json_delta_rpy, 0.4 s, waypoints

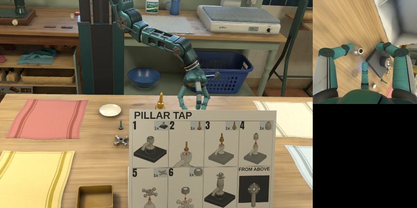R 508 339 86, 68 -8 -73, 25 -90 34, 64, tips 0 -40 152, 35 20 152, -35 20 152. Base. Camera 1394 -32 716, -81 19 -55, 19 98 7

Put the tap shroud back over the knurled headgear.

{"arm": {"position": {"x": 18.8, "y": -2.6, "z": -46.8}, "rotation": {"roll": 0.0, "pitch": 0.5, "yaw": -0.1}, "thumb": {"thumb_x": 0.0, "thumb_y": -0.1, "thumb_z": 0.0}, "index": {"index_x": 0.1, "index_y": 0.0, "index_z": -0.1}, "middle": {"middle_x": -0.3, "middle_y": -0.4, "middle_z": -0.1}}}
